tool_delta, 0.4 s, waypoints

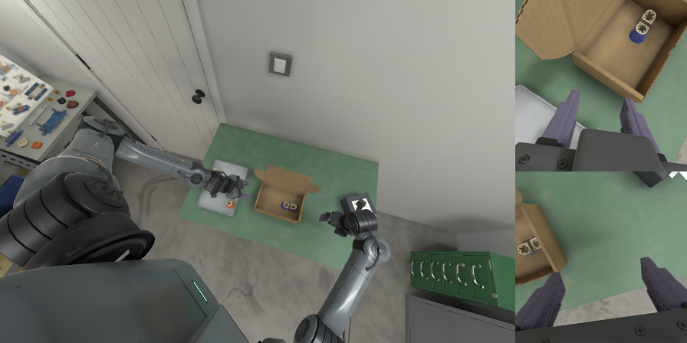R 312 801 101, -3 100 9, 88 7 -47, 94. L -52 857 264, 56 82 9, 13 2 -99, 53. Base. Camera 986, 0 92 39, 100 0 0

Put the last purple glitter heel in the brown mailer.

R500500500500500500500 L371449442521506470500 B500500500
